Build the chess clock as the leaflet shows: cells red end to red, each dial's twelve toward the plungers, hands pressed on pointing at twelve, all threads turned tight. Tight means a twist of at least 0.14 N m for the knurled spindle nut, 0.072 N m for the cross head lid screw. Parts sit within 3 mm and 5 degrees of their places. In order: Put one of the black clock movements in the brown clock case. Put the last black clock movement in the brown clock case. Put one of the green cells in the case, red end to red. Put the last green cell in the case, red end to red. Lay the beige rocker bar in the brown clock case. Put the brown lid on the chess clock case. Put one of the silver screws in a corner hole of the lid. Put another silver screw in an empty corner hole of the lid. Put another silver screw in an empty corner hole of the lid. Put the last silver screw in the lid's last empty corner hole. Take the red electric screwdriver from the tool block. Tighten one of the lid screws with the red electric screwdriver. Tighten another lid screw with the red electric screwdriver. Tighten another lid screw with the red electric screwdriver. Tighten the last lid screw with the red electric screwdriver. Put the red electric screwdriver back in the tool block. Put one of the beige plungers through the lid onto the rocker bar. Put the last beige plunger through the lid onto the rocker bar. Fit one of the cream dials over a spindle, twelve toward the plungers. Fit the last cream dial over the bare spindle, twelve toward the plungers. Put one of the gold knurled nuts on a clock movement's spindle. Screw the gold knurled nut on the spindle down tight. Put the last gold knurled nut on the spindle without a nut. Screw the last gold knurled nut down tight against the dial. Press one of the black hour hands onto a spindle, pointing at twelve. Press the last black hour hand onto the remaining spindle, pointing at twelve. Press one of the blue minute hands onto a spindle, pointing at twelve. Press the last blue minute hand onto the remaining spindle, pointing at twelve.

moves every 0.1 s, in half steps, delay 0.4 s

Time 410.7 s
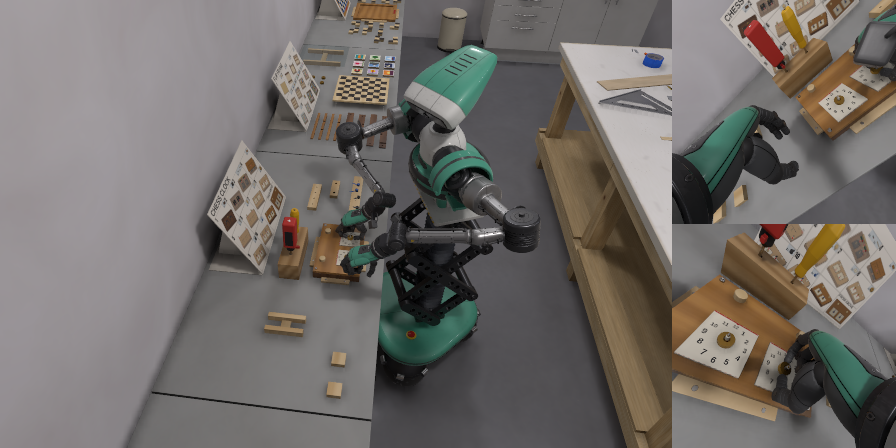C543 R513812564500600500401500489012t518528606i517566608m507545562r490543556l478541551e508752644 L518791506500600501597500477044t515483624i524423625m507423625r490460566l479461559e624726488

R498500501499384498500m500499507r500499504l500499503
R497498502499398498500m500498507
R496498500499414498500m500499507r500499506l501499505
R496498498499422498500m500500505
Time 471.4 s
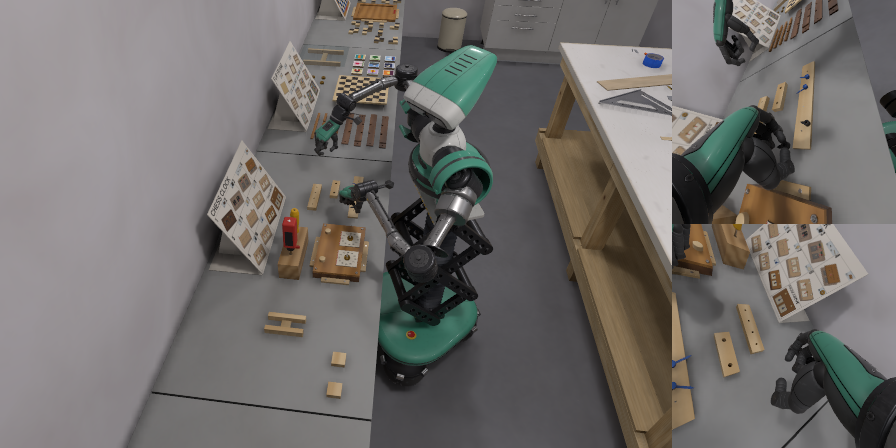C543 R488789665500600500420500440016t517525607i517569608m506543574r490541566l478539560e569740737 L514805593496600507535508407002t518466606i519442608m506456569r490459562l479460556e567771497

L492508444499504498500
L496506474
L499502491
hold
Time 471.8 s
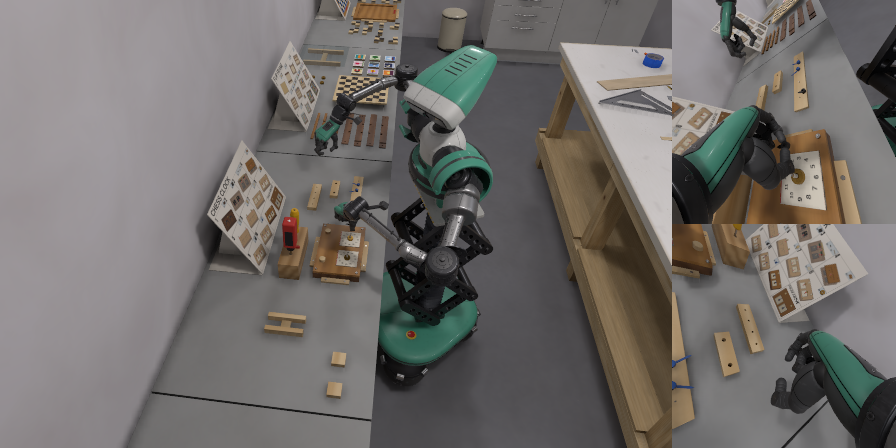C543 R488789665500600500420500440016t517525607i517569608m506543574r490541566l478539560e569740737 L510805571497600508524509403002t517466606i519442608m506456569r490459562l479460556e579765489

hold
L500500500
hold
hold
Lt501499500i500502499r500500499l500500499
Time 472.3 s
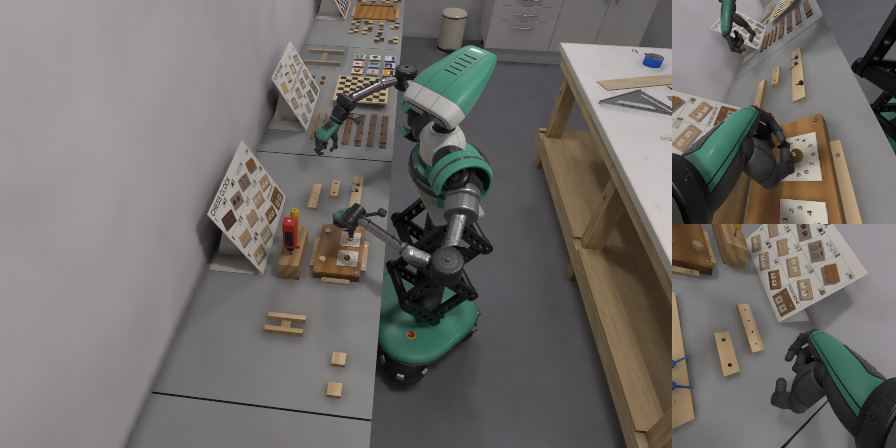C543 R488789665500600500420500440016t517525607i517569608m506543574r490541566l478539560e569740737 L510806567498600508524508403002t517466606i519442608m506456569r490459562l479460556e580764489

hold
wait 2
L500504493499496503500
L502510487499492503500
L504512488499492503500
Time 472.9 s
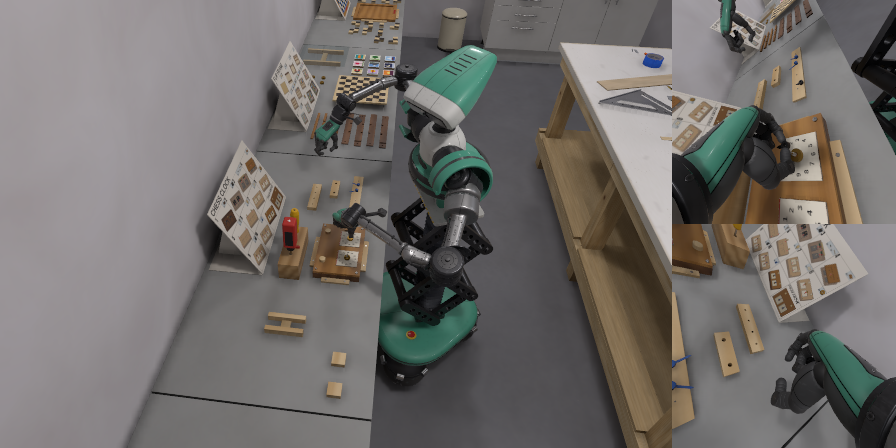C543 R488789665500600500420500440016t517525607i517569608m506543574r490541566l478539560e569740737 L510806567498600507524508403002t518466606i519442608m506456569r490459561l479460555e580764489

L503510493
L500510496
L497512499500498500500
L498512501
